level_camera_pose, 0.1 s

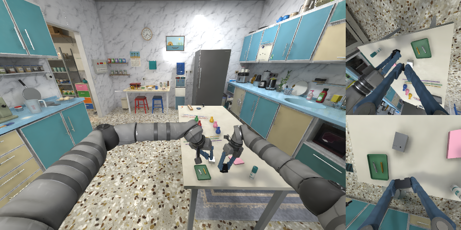R 314 582 514, -19 98 -1, 95 19 24, 39. L 200 473 487, 49 83 26, -81 32 49, 6. Camera 1461, 0 41 91, 100 0 0
R579646378481598499595519524039 L550618372549583526419532549006

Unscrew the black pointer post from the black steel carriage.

R578650379496600494593506536030 L550619372550583526448505586000
